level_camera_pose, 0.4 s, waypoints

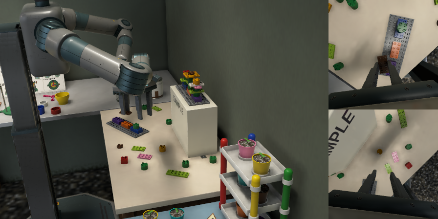R -125 734 1586, 0 100 0, -72 0 -69, 48. L -254 840 1878, 0 100 0, -46 0 -89, 31. Base. Camera 911, -2 41 91, 100 5 0
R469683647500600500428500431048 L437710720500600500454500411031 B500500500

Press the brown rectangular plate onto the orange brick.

R469683646 L439714703500600500428500431001
